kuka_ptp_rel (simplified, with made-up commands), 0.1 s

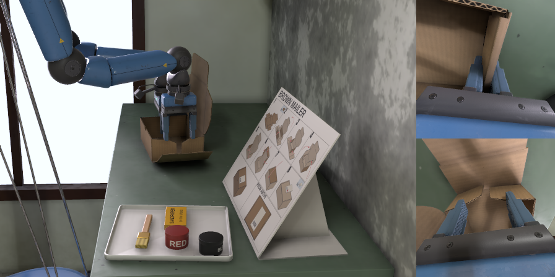R joints -16 11 84 0 -94 -75, 492 -98 83, 2 0 -100, -100 -1 -2, 69. L joints -13 11 75 -4 -87 13, 489 139 32, 1 7 -100, 0 100 7, 15. Torso joints 778. Base. Camera 159 -1714 593, 24 92 -30, 97 -25 2

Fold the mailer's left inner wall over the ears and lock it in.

R: PTP_REL {A1 -0.06, A2 -0.02, A3 0.06, A4 -0.03, A5 -0.04, A6 0.06}
R: GRIP(70.0)
L: PTP_REL {A1 1.14, A2 -0.39, A3 0.72, A4 2.21, A5 0.18, A6 -1.33}
L: GRIP(0.0)
